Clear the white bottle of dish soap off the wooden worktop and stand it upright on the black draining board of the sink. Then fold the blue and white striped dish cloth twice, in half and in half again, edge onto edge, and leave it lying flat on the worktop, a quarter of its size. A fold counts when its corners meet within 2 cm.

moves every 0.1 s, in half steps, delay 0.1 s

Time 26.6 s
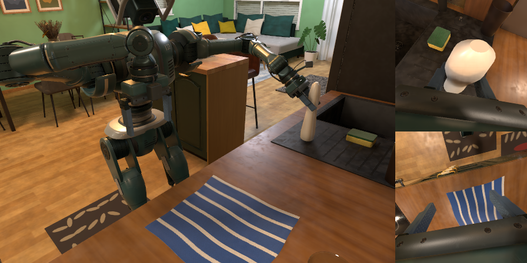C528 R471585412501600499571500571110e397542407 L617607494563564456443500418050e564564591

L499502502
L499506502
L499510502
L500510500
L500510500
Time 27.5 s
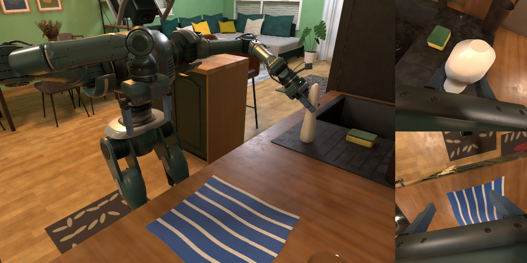C528 R471585412501600499571500571110e397542407 L617608494563564456443500418050e564565591

hold
hold
L500500500500500500538
L497500500
hold
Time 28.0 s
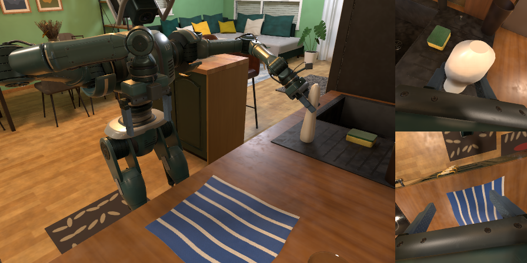C528 R471585412501600499571500571110e397542407 L617608494563564456443500418060e564564591

hold
L499502502
L499500502
hold
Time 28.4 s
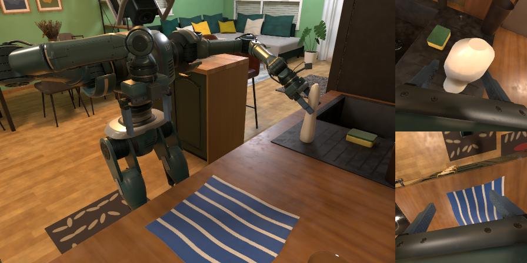C528 R471585412501600499571500571110e397542407 L617608494563564456443500418088e564565591

hold
hold
hold
L502502501
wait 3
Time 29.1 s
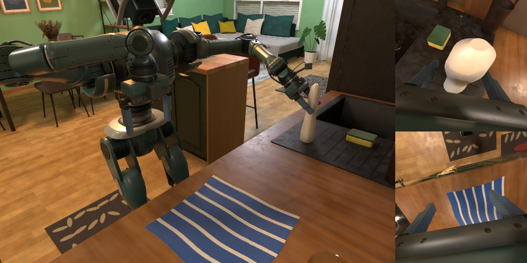C528 R471585412501600499571500571110e397542407 L617608494563564456443500418088e564565591

R500502500500502500500 L473498517
R500504497500504500493 L445496537
R499514492500512500500 L430496545499498502500
R502522484500522500493 L423498540500496503495
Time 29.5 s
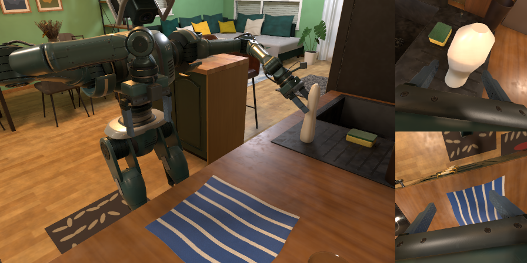C528 R471586412501600499572500569103e397542407 L609608500563564456443500418088e560565599

R503528480500528500500 L417502521500488507500
R501530478500528500494 L413508500498480513495
R500530480500528500500 L421514476497474518500
R501530481500528500494 L432518460497472520495
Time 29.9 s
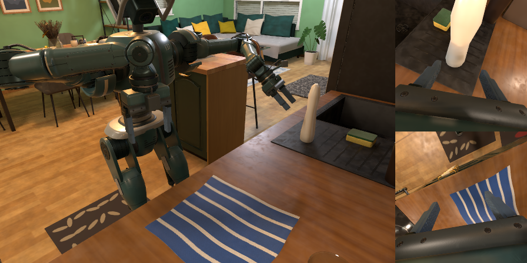C528 R471592407500600500585500553091e397545407 L591609503563568462453495412078e561565597

R503530480500528500500 L441518452497470520500e540494405
R501530478500528500494 L442518450497470520495e534494401
R501530478500528500500 L442518450497470520500e526498400
R501530481500528500493 L444520451497470520494
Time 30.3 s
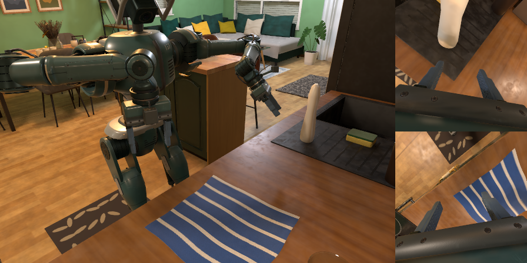C528 R472598403500600500594500534079e397547406 L578613493559577474475487404068e568565576

R501528481500528500500 L445518450497470520500
R501528481500528500494 L442518450497470520495
R501530481500528500500 L441518449497470520500
R503530480500528500494 L441518449497470520495
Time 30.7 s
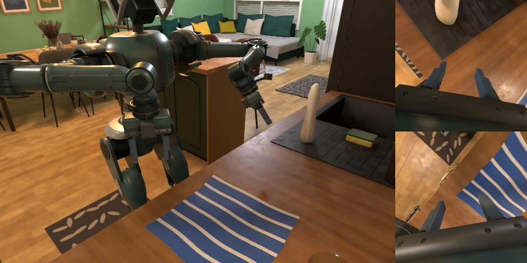C528 R472605399500600500599500514066e398549405 L566617482551585485499483401057e570567556

R503530480500528500500 L442518450496470519500
R503530480500528500493e506500499 L442518450496470519495
R501528481498528499500e503500500 L441518449497470520500
R501528481498528499494 L442516447497472520495
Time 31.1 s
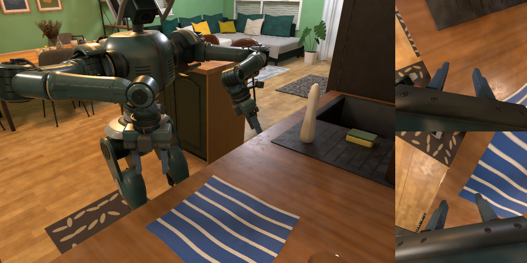C528 R472611394500600500600500492053e399550405 L553621471540592494524483405047e566571539

R500530480500528500500 L442516447496472519500
R501530478500528500494 L439518448496470519495
R503530480500528500500 L439518448496470519500
R501530481500528500494 L440516446496470519494
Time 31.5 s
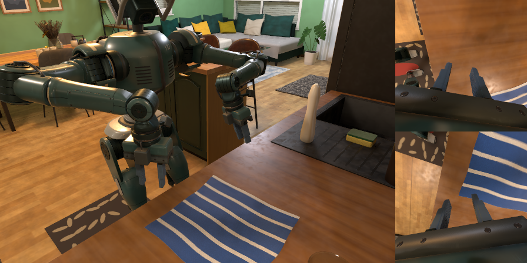C528 R472618390500600500596500471041e400552404 L540625460526597499547487413037e560575525

R501530481500528500500 L440516446496470519500
R503530480500528500493 L439518448496472519495
R503536480500528500500 L439518445496472519500
R501542481500528500496 L440522443496472519500
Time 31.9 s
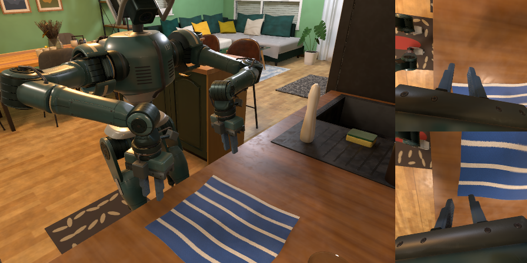C528 R473624386500600500588500452028e402555404 L527629448511599501567493426026e552580514

R500550483500524500500 L447532444495478516500
R501556486500520500500 L456540445497484510500
R502550491500512500500 L469540455498492506500
R500540497 L481536466499498502497
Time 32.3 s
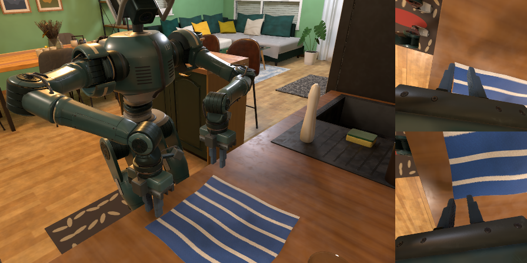C528 R473636382500600500578500438024e405559403 L516636436501600501578500437026e542584505

R500520500 L493522482
R502506501
L500500500
R500500500
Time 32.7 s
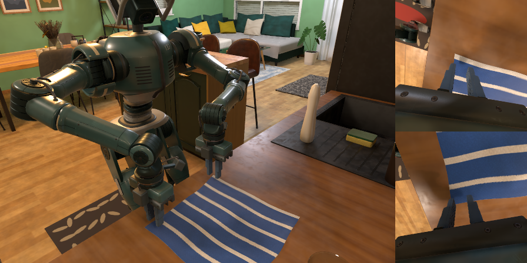C528 R473639382500600500578500437024e406561403 L514640433500600500578500437023e540585504

hold
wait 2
R500508503500502500500 L500508500
R498522509500504500500 L502522501499502502500
R500530510 L503530500
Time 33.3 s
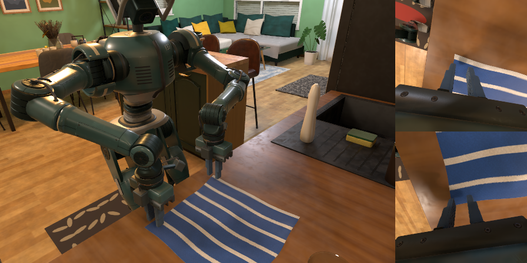C528 R473642383500600500577500436024e406561403 L514642433500600500577500437023e540586504

R500526507498502499500 L503526500500502500500
R500520503 L500520500
R500512500 L500514500
R501510498
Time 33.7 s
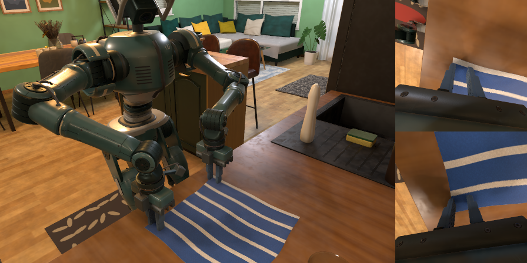C528 R473645384501600499576499436024e406563403 L515644433500600499577500436023e540587504

L500512500
R498510499502500501500 L500510500
hold
L500508500
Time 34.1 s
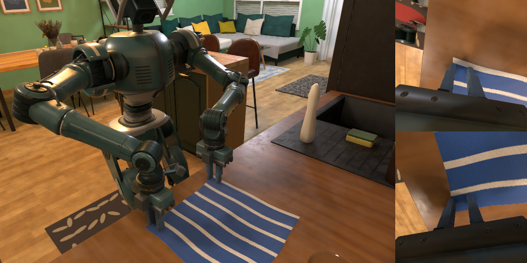C528 R473645384500600500576500435024e406563403 L515644433500600500577500436023e540587504

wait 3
R500510500501500498490 L500508500500500503490
R500510500500500500490 L499508502500500503490
R498510499500500500490 L500508500502500501491
R498510499502500501493
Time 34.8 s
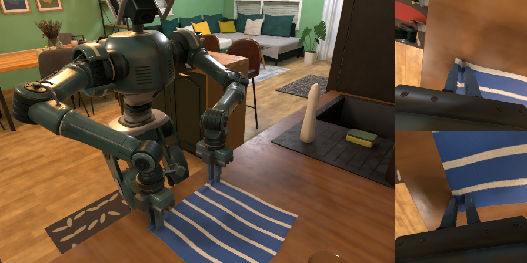C528 R473645384501600499576499435015e406563403 L514644433499600499577501436013e540588504

R498510499502500501493 L500508500500500500495
hold
R498510499500500500495 L500508500503500500500
L500508500503500500500
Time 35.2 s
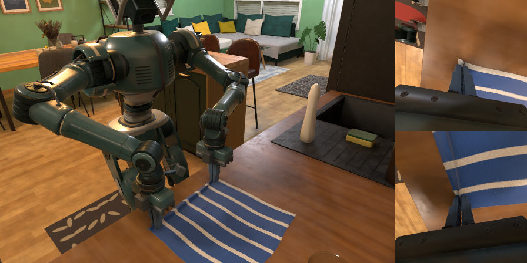C528 R473645384500600500576499435003e406563403 L514644433499600499577500436002e540587504

hold
hold
R498508499
R498502499 L500500500
R498492499 L500490500
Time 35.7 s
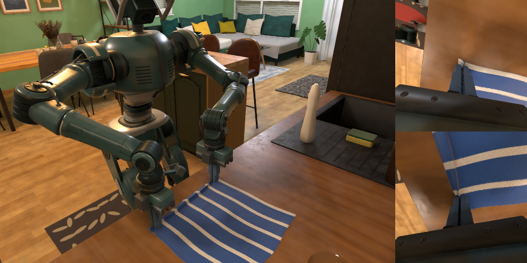C528 R473645384501600500576499435002e406563403 L514644433499600500577501436002e540587504

R498478499 L500476500
R500466500 L500468500
R500476500 L500478500
L500492500
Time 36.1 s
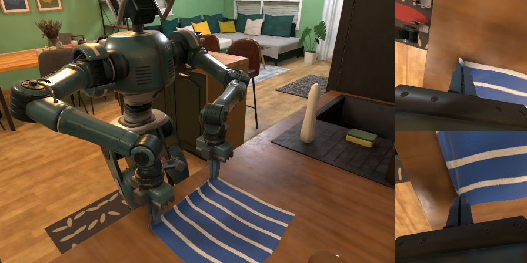C528 R473640384501600500576499435002e405561403 L514639433499600500577501436002e540585504

R500500500
hold
R499498502 L502498501
R491482508 L494484508
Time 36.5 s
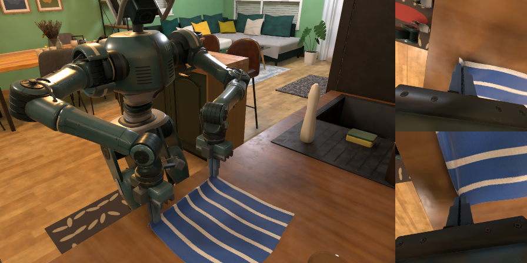C528 R473640384501600500576500435002e404561403 L514639433499600500577501436002e540585504

R480462520 L484464515500502500500
R465452534499504502500 L471456526500504500500
R455456544500508503500 L462458534500508500500
R452462549500508500500 L457464538498510496500
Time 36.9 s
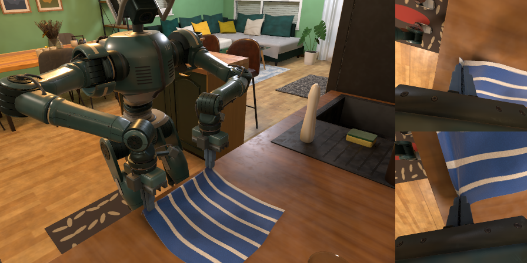C528 R466631391500600499574499433002e395558405 L509631438499600500574501433002e543582505

R449466549497508498500 L457464538496508495500
R449466549493506492500 L456466540493506492500
R452466549492504491500 L459466539491504488500
R458470541492502491500 L465472534491502488500
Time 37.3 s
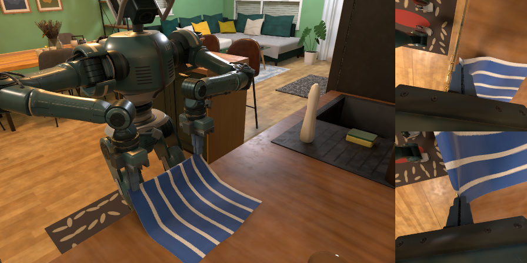C528 R456624401505600494571492430002e379559410 L500623447506600495571492430002e545579506

R466478532492500491500 L473476527492500491500e507470500
R481488519495500494500 L485486517494500495500e506470499
L495496506
hold
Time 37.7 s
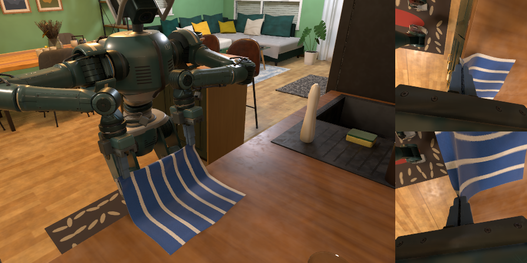C528 R451620406510599490570486430002e371560414 L496620451510599490570485430002e546575506

hold
hold
R518496479498502499500 L518496476
R535494456497502498500 L538494451500502497500
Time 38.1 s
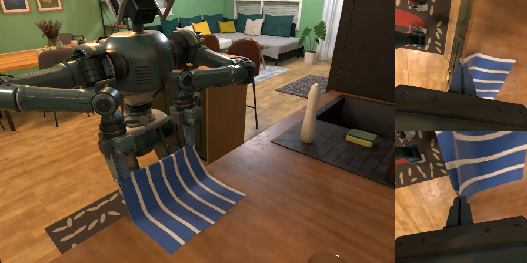C528 R452620404510599490570486430002e373560413 L497620449510599490570486430002e546574506

R545496446497502498500e543482479 L548494441498504496500
R545500446498502496500e543478482 L547498443
R544508448498502496500e546488482 L548508446498502499500
R543520452497502498500e545498483 L545520449498502499500
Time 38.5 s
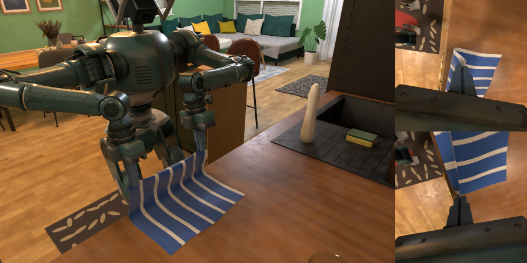C528 R462620393511599488569484429002e382556409 L507620437511599489569484429002e544573504

R539534457 L539532457
R536540462 L535542463
R533542465 L533542465
R532544467 L532544467
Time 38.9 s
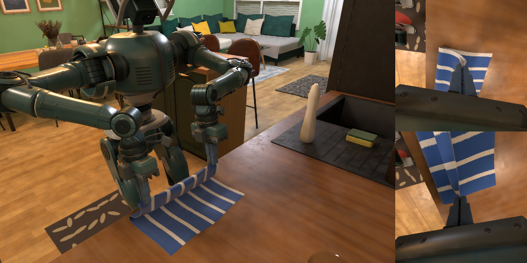C528 R470628384511599488568483429002e392557405 L515628428512599489568484429002e541576502

R530542470 L530540470
R526534475 L526536475
R516520485 L516520485
L505506494
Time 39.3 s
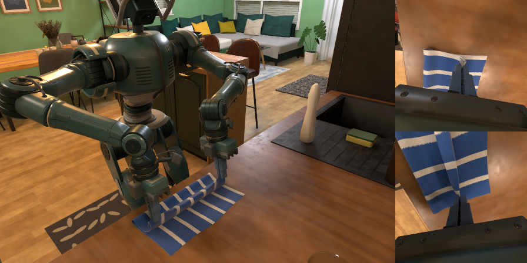C528 R475636379511599488568483429002e400560404 L521635422512599489568484429002e538578500

L500500500498500499500
hold
L500500500
R500500500
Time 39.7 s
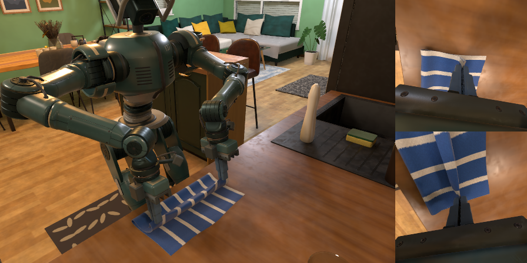C528 R475636379512599487568483429002e400560404 L521635422512599488568483429002e538578500

R502502497 L502502497
R514510488 L510510490
R524520478501498498500 L517518483497496500500
R527524473501496498500 L520522480
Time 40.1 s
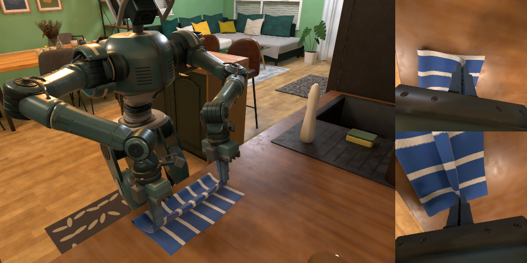C528 R478638376512599488569483429002e403561403 L523637420512599488569483430002e537579499

R527522473498496499500 L520522480498496499500
R525520476498496499500 L519520481
R520518480498496499500 L517516483500496500500
R511510488 L510508490
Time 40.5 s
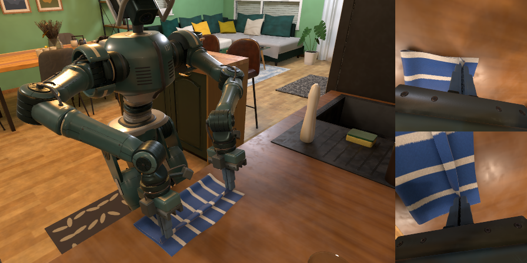C528 R482642371513598488571483431002e409563403 L526641417512598488571483431002e534580498

R505502496500500500513 L502502497498500499512
R504498498 L501498498
R505498496500500500523 L505498496500500500526
R504500495 L505498494
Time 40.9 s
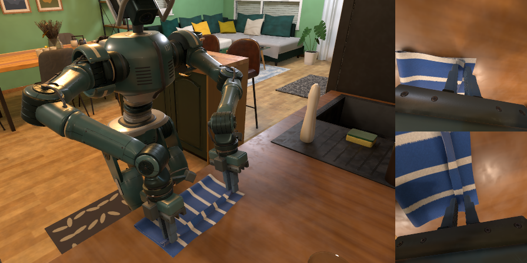C528 R484642370513598488571482432024e411564403 L527641416513598488571482432022e532580497

R504498495500500500521 L505498494500500500523
R505498496 L504498495
R506498495500500500521 L505500496500500500521
R505500494 L506500495
